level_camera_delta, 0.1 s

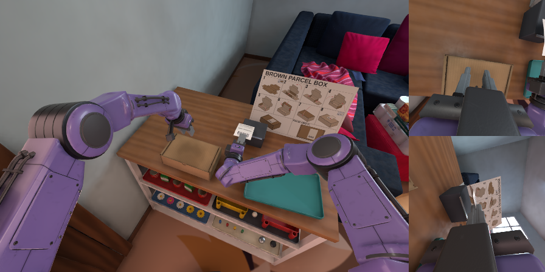R 166 600 530, 38 7 92, 3 -100 6, 0. L -72 579 545, 25 93 28, 90 -13 -41, 30. Base. Head -2 48. Camera 1530, 0 74 67, 100 0 0

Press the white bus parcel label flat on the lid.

R438499477500500500499 L512502496500500500500 B500500500 E499500
